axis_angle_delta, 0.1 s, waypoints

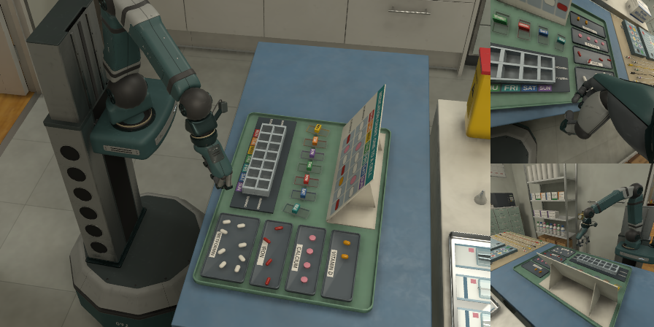R 397 -270 72, -28 24 -93, 71 -61 -36, 10, tips 17 29 106, 18 65 107, 6 43 74. Base. Camera 780 -1377 1275, -19 69 -70, 97 23 -3

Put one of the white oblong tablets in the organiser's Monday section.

position: 0.6 -0.9 0.2; rotation: -0.46 -0.75 -0.47 10.7; gripper: 1.1; thumb: 0.0 0.0 0.0; index: 0.0 0.0 0.0; middle: 0.0 0.1 0.0
base: 0.0 0.0 0.0
